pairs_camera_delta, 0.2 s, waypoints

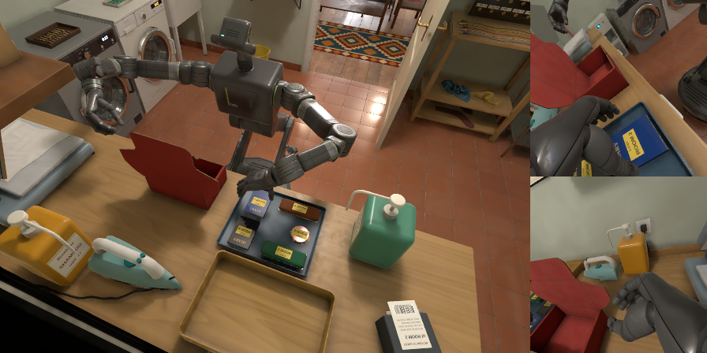R -509 -174 996, 71 65 28, -41 70 -59, 20, tips 15 29 124, 21 64 126, 4 64 125, -12 65 122, -28 67 109. L -27 58 1027, -2 63 78, 93 30 -21, 88, tips 15 5 124, 21 -98 126, 4 -98 125, -12 -99 122, -27 -95 107. Base. Camera 897, 3 -63 -77

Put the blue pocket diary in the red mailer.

R: position x=+0 y=+0 z=+0 grip=-1 thumb thumb_x=+0 thumb_y=+0 thumb_z=+0 index index_x=+0 index_y=-1 index_z=+0 middle middle_x=+0 middle_y=+0 middle_z=+0 ring ring_x=+0 ring_y=+0 ring_z=+0 little little_x=+0 little_y=+0 little_z=+0 | L: position x=+2 y=+13 z=+15 grip=+1 thumb thumb_x=+0 thumb_y=+0 thumb_z=+0 ring ring_x=+0 ring_y=+0 ring_z=+0 little little_x=+0 little_y=-4 little_z=-2 | base forward=+0 left=+0 turn_left=+0.0
